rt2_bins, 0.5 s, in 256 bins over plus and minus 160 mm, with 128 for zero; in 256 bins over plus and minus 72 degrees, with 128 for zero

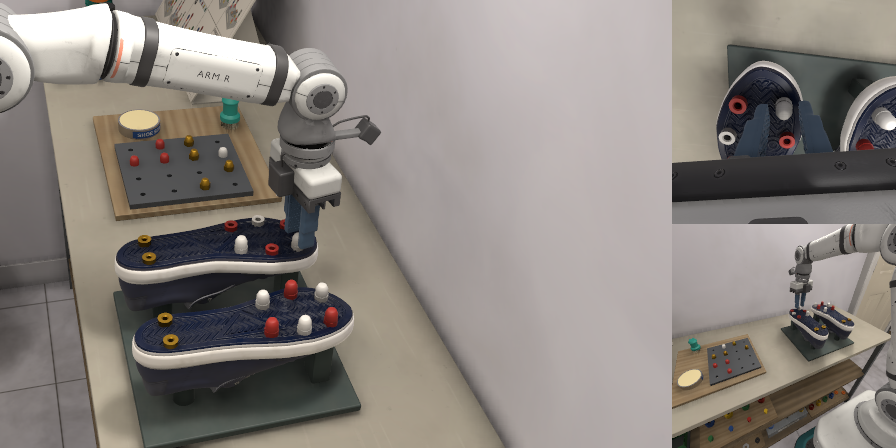R 595 23 937, 0 0 -100, 21 -98 0, 28. Base. Camera 281 -868 1663, 30 74 -60, 95 -31 10

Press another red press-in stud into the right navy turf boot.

0 111 185 149 128 128 128 190 128 128 128
